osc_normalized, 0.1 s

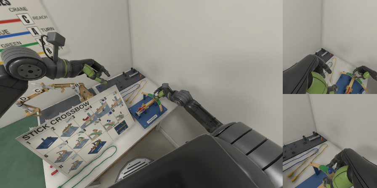R 443 -291 130, 41 50 -76, 78 -62 1, 16, tips 15 27 124, 14 72 126, 6 44 75, -10 40 66, -22 39 59. L 451 -26 364, -23 -62 -75, -94 34 1, 19, tips 15 -23 124, 15 -71 126, 6 -43 74, -10 -40 66, -21 -39 60. Base. Head -24 49. Camera 94 -33 626, 60 -27 -75, -41 -91 0

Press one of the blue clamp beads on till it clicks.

[0.027, -0.021, -0.003, 0.000, 0.000, 0.000, 0.71, 0.000, 0.000, 0.000, 0.010, -0.011, -0.002, 0.000, 0.000, 0.000, 0.000, 0.000, 0.000, 0.000, 0.000, 0.000, -0.002, -0.001, 0.001, 0.000, 0.000, 0.000, 0.60, 0.000, 0.000, 0.000, 0.000, 0.000, 0.000, 0.000, 0.000, 0.000, 0.000, 0.000, 0.000, 0.000, 0.000, 0.000, 0.000, 0.000, 0.000, 0.000, 0.000]
